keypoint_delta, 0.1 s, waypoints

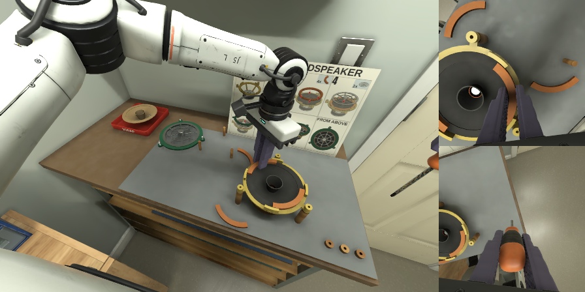R 367 184 178, 0 100 0, 72 0 -69, 29. L 118 375 312, 0 100 0, -45 0 89, 14. Base. Head 15 45. Camera 476, 0 71 71, 100 0 0

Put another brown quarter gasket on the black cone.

R500499500506501494493501507 L500503500503500495497500505 B500500500 E498500
